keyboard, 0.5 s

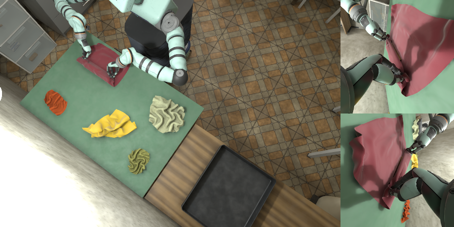R -525 1215 659, -44 82 -37, 67 2 -74, 0, tips 14 31 103, 18 42 105, 4 37 105. L -350 1215 538, -23 82 -53, 92 1 -39, 0, tips 11 -34 104, 18 -41 105, 4 -40 105. Base. Camera 1245, -1 97 25, 100 1 0

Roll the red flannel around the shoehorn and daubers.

R> d3 f8 w6 k2 j2 L> d5 f8 w4 k2 j1
